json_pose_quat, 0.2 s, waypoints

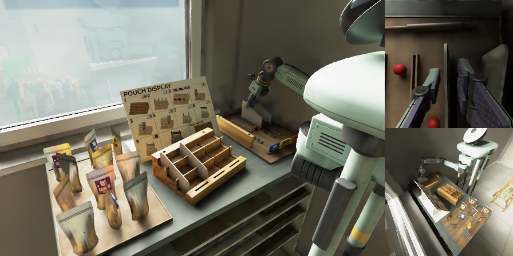R 771 -297 114, 43 1 -90, 0 -100 -1, 22. Base. Camera -19 571 585, 74 -48 -48, -55 -84 0
{"arm": {"position": [0.771, -0.297, 0.114], "rotation": [0.003, -0.975, 0.000, -0.222], "gripper": 0.022}, "base": [0.000, 0.000, 0.000]}

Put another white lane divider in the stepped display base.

{"arm": {"position": [0.770, -0.297, 0.114], "rotation": [-0.001, -0.975, -0.001, -0.223], "gripper": 0.000}}
